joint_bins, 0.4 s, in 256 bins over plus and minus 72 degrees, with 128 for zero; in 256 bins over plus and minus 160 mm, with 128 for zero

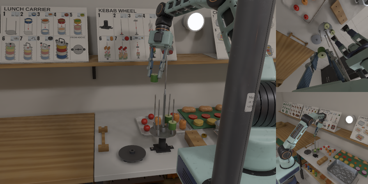R joints 11 41 30 65 -1 94 -131, 532 117 362, -34 23 -91, -55 -83 0, 34. Torso joints 422. Base. Camera -401 375 603, 93 -18 -32, -19 -98 1

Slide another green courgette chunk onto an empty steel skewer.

127 130 129 131 122 126 119 54 128 128 128 128
